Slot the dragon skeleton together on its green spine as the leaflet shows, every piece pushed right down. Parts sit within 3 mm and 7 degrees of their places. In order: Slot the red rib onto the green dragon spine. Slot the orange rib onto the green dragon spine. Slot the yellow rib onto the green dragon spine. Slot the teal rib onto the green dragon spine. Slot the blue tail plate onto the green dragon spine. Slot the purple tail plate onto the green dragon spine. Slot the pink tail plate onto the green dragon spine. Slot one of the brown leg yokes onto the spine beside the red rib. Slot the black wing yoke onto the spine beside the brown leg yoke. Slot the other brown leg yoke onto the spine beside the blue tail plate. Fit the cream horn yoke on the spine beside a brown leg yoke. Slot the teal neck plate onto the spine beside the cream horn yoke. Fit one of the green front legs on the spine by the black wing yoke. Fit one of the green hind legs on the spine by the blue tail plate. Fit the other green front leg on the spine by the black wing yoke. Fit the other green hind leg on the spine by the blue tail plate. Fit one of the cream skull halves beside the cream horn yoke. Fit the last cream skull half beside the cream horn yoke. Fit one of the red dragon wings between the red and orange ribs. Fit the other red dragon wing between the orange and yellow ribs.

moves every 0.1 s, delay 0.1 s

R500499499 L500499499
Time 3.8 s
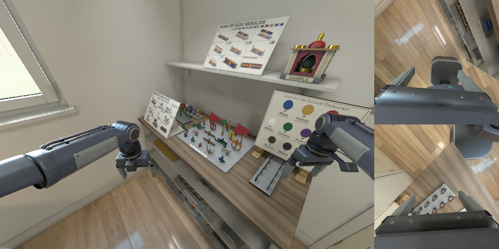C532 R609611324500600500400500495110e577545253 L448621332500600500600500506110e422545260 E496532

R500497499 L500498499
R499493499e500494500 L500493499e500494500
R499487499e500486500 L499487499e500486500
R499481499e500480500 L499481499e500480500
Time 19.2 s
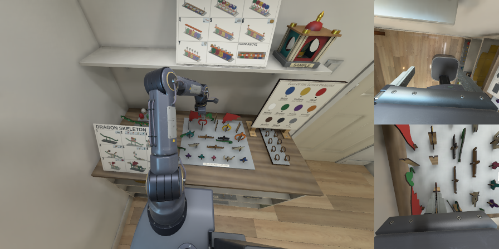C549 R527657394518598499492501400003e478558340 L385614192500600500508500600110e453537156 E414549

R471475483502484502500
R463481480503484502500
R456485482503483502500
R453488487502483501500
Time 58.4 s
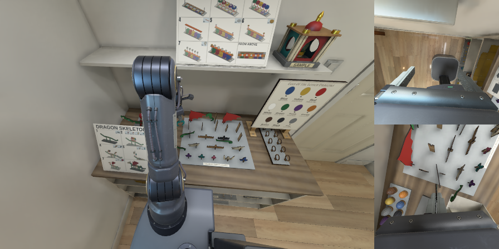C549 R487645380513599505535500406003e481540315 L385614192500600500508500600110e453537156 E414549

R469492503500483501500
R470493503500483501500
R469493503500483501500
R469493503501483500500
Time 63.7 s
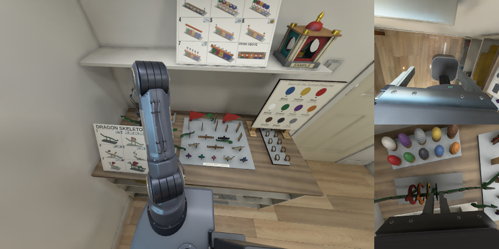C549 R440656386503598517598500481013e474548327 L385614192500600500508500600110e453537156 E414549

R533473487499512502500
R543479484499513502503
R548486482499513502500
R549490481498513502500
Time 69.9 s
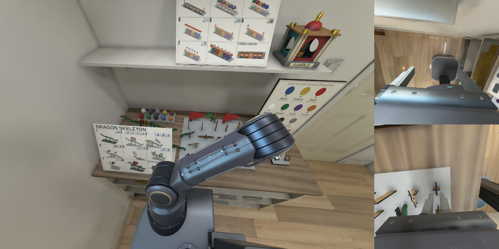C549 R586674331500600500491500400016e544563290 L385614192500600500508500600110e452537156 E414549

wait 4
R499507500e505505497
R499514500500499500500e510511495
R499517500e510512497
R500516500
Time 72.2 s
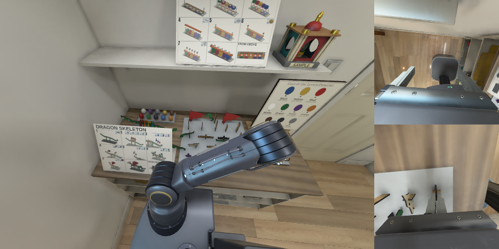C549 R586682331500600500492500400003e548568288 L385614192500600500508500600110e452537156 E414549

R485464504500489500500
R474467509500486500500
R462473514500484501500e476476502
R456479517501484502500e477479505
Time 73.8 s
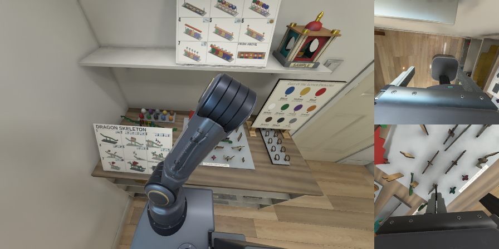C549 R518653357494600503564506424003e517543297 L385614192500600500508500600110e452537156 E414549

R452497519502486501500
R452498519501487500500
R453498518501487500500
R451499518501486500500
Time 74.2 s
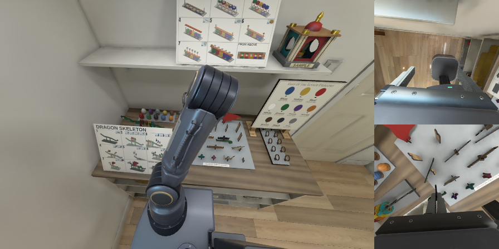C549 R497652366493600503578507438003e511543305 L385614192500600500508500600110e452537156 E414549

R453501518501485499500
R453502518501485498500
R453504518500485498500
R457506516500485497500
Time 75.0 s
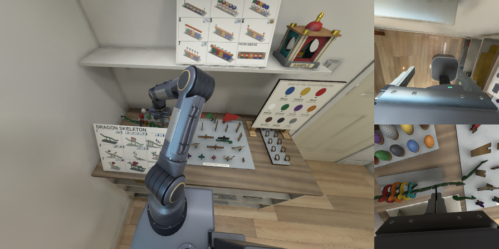C549 R459656381499600500597501477003e505556332 L385614192500600500508500600110e453537156 E414549

R497507500
hold
R501500499
hold
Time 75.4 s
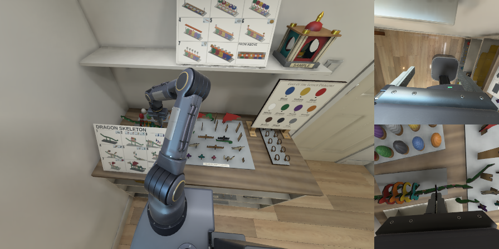C549 R456659382501600500598499480003e504559336 L385614192500600500508500600110e453537156 E414549

hold
hold
hold
R502499498
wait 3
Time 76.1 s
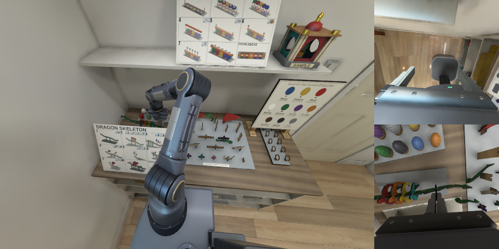C549 R457659382501600500598499480003e504559336 L385614192500600500508500600110e453537156 E414549

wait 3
R500500499500499501500
R500501499
R500504499
R500506499
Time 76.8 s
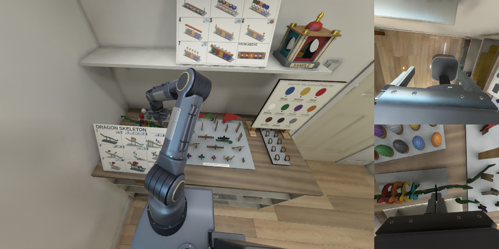C549 R456659382500600500598500481003e504559336 L385614192500600500508500600110e453537156 E414549

R501507499
R501508499
R501509499
R500507499
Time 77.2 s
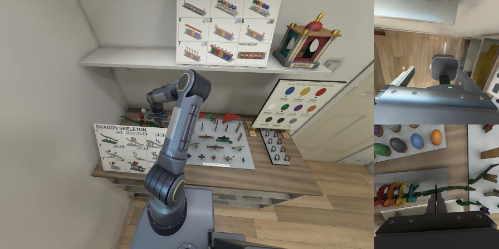C549 R456663382500600500598500481003e505561338 L385614192500600500508500600110e453537156 E414549

R500507499
R501509500
hold
hold
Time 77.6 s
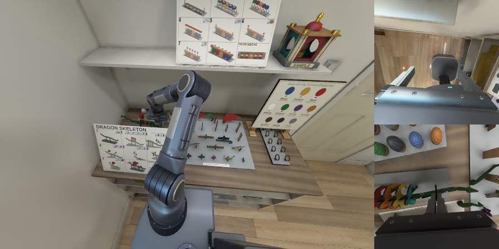C549 R456666382500600499598500481003e505563339 L385614192500600500508500600110e453537156 E414549

hold
R500500499500499500510
hold
hold
hold
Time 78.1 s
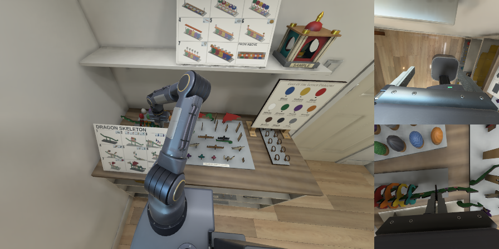C549 R456666382500600499598500482011e505563339 L385614192500600500508500600110e452537156 E414549

R500500500
hold
hold
hold
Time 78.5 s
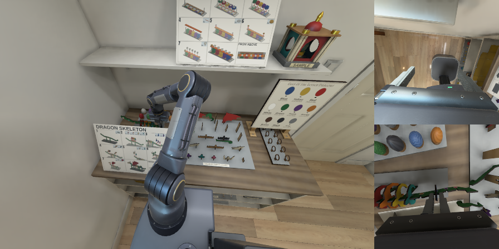C549 R456666382500600499598500482013e505563339 L385614192500600500508500600110e452537156 E414549

hold
hold
hold
hold
hold
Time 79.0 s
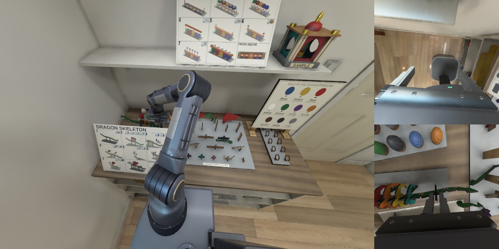C549 R456666382500600499598500482013e505563339 L385614192500600500508500600110e452537156 E414549

hold
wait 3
Re504504501
Re513512504
Re520520507
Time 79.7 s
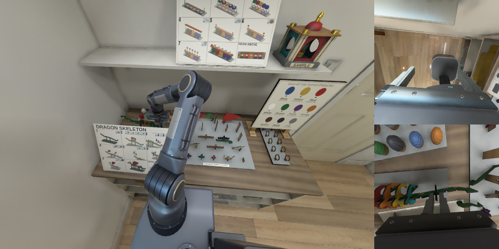C549 R457665382500600499598500482013e506563339 L385614192500600500508500600110e453537156 E414549

Re522523508
Re522526508
Re522529508
Re516524506
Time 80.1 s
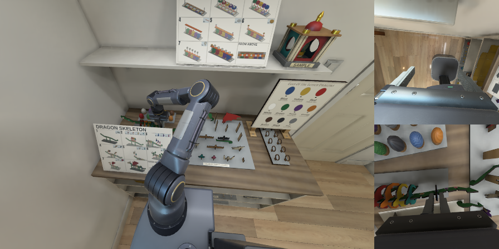C549 R456665382500600500598500482013e515572342 L385614192500600500508500600110e453537156 E414549

hold
hold
R501499499
R501489499
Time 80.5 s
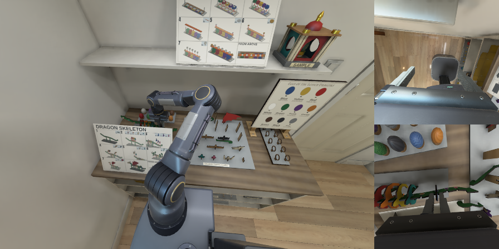C549 R456665382500600500598500482013e519578344 L385614192500600500508500600110e453537156 E414549

R501476499500501500500
R502469497501505500500
R505469495501510500500
R511477491500514500500
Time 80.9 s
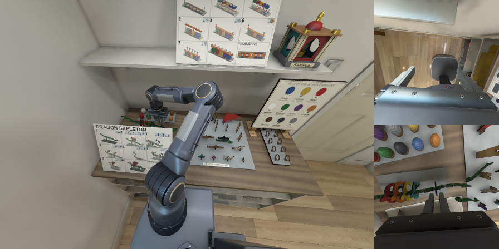C549 R457655381500600500597500477013e519573340 L385614192500600500508500600110e453537156 E414549

R517487488499517500503
R523496485499517500500
R526502484500517501500
R528506483500518501500
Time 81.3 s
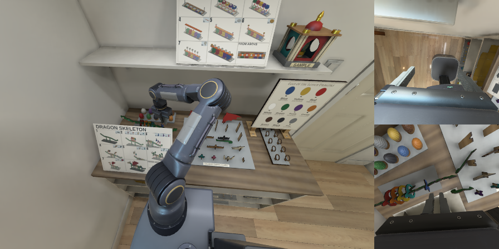C549 R465651376500600500589500454016e522566332 L385614192500600500508500600110e453537156 E414549

R530508483500518500500e516493478
R531508484500517500500
R530507485500517500500
R530507487500518500500
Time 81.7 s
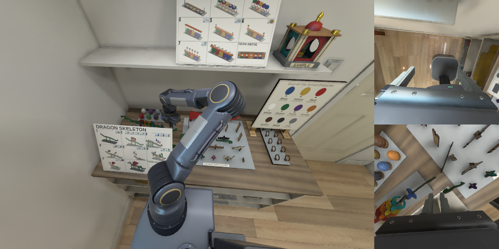C549 R478655369499600500573501432016e529562322 L385614192500600500508500600110e452537156 E414549

R529506488500517500500
R525507486499517499500
R520510482499518499500
R516512480500518499500
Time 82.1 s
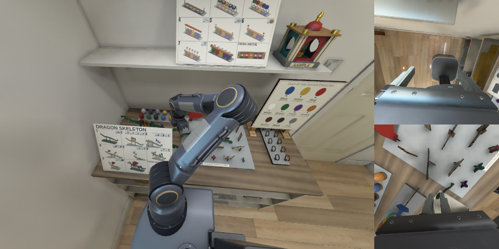C549 R489658363500600500552500415016e532559313 L385614192500600500508500600110e452537156 E414549

R514513478500517500500
R512513476500517500500
R512514474500518500500
R511515474500518500500
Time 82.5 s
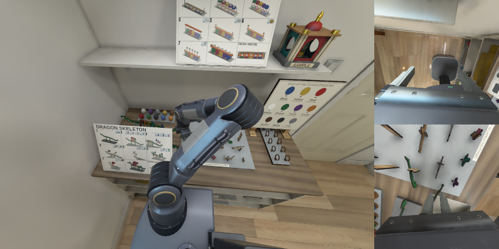C549 R495664353500600500528500404016e532556306 L385614192500600500508500600110e452537156 E414549

R510515475500517500500
R509514475500516500500
R508512478500514500500
R506510481500512500500
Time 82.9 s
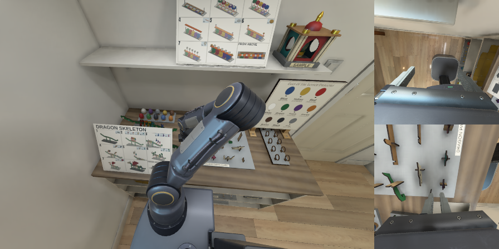C549 R498670344500600500505500400016e529552303 L385614192500600500508500600110e452537156 E414549

R505509486500509500500
R503508492500505500500
R501508497
R500505499
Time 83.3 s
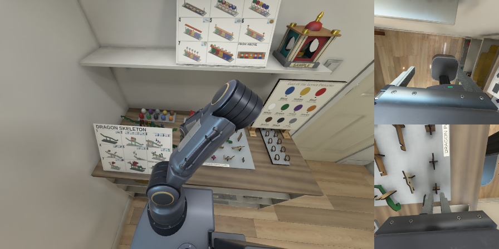C549 R501674338500600501491501400016e527550303 L385614192500600500508500600110e452537156 E414549

hold
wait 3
R500500500
R500500501
hold
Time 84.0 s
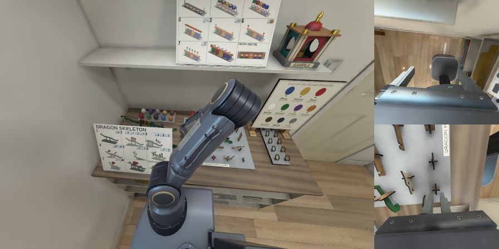C549 R500676338500600500491500400016e527551305 L385614192500600500508500600110e452537156 E414549

hold
R500500499
hold
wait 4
R501510500
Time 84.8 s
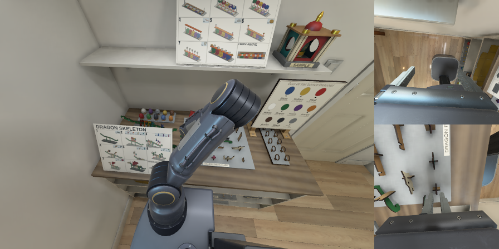C549 R500676338500600500491500400016e527551305 L385614192500600500508500600110e452537156 E414549

R501518500
R500515501
R501508500500500499500
hold
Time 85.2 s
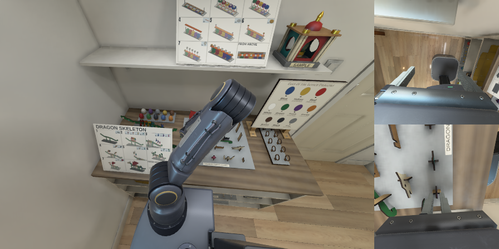C549 R500682338500600500491500400016e528554310 L385614192500600500508500600110e452537156 E414549

hold
hold
R500499500500500500484
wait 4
R500500499
hold
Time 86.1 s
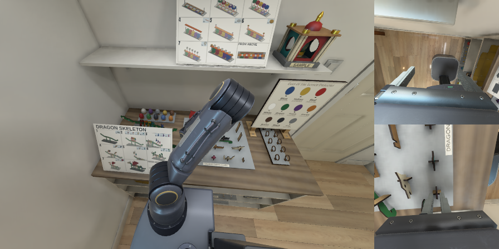C549 R501682338501600500491500400016e527555312 L385614192500600500508500600110e452537156 E414549

hold
hold
hold
hold
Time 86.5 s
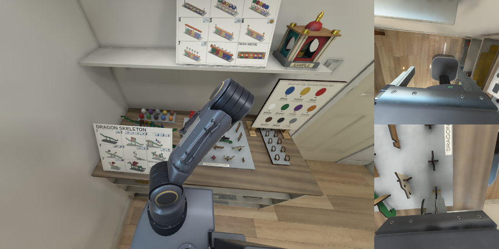C549 R501682338501600500491500400003e527555312 L385614192500600500508500600110e452537156 E414549

hold
R501488500
R500476500500499500500
R499470502500495500500
R497469505500489501500e506493469
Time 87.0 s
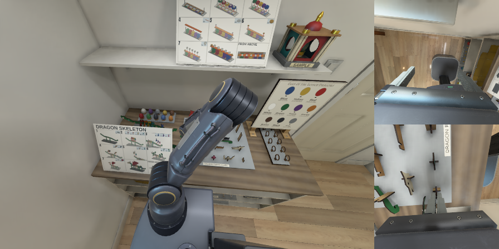C549 R500675338501600500493500400003e526551307 L385614192500600500508500600110e452537156 E414549

R495470508500485501500e511499474
R494474511500483501500
R494479514500482501500
R494485518500483501500
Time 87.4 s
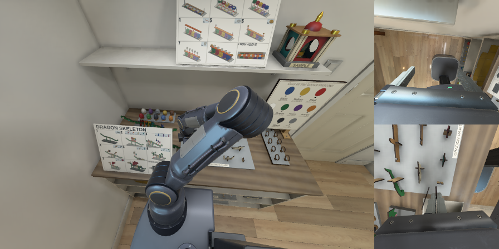C549 R498663342500600500515500401003e529550296 L385614192500600500508500600110e452537156 E414549

R494491522500483500500
R493495524500483500500
R491498526500482500500
R489499526500482501500
